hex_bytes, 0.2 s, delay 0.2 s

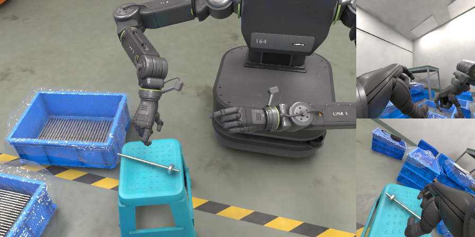R -106 709 676, 14 99 -7, -42 -1 -91, 29, tips 13 11 91, 13 68 91, 5 36 62, -8 34 55, -18 33 50. L 67 594 629, -90 37 23, 44 71 56, 42, tips 13 -2 99, 13 -76 99, 5 -36 63, -9 -34 55, -18 -33 50. Camera 1061, -4 68 73, 100 5 0

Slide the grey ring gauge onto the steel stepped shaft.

800800800800800800A4F8008008008008008008008008008008008008008008008008008008008008007C3800800800800800800800800800800800800800800800
